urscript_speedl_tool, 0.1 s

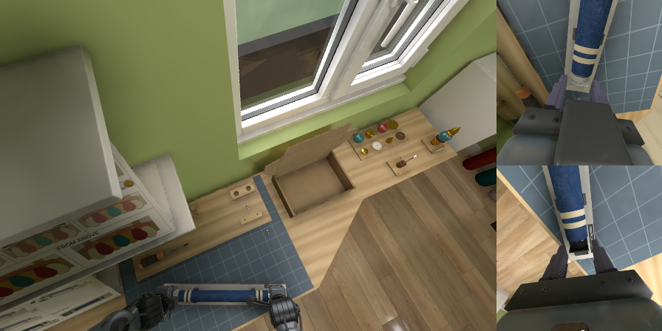R 95 918 -162, -1 100 1, -1 -1 100, 46. L -279 918 -160, -1 100 0, -2 0 -100, 46. Base. Head 0 69. Camera 987, 0 93 36, 100 0 0

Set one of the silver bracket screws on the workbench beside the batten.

speedl(in_tool([0.000, 0.000, 0.000, 0.00, 0.00, 0.00]), a=5) # right
rq_move(130) # right
speedl(in_tool([0.001, -0.001, -0.040, 0.00, 0.00, 0.00]), a=5) # left
rq_move(130) # left
set_base([0.000, 0.000, 0.00])
set_head([0.00, 0.00])
